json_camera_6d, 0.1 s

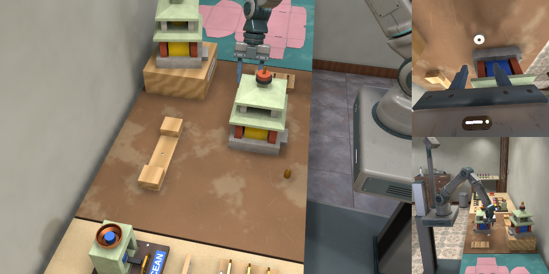R 140 -185 1229, -9 93 35, 98 15 -16, 52. Base. Camera 873, 0 -69 -72
{"arm": {"position": [0.140, -0.185, 1.229], "rotation": [0.199, -0.326, 0.924, 0.976, 0.150, -0.157], "gripper": 0.052}, "base": [0.000, 0.000, 0.000]}

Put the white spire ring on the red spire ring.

{"arm": {"position": [0.140, -0.152, 1.263], "rotation": [0.198, -0.329, 0.923, 0.976, 0.152, -0.155], "gripper": 0.052}, "base": [0.000, 0.000, 0.000]}
